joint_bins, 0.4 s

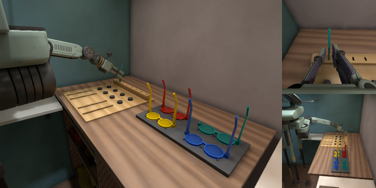R joints -99 102 101 100 69 23 13, 753 387 890, 81 -5 -58, -6 -100 0, 20. Torso joints 619. Base. Camera 207 -403 1135, 64 67 -37, 73 -68 3

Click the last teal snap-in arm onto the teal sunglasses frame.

157 153 132 99 111 189 121 42 128 128 128 128
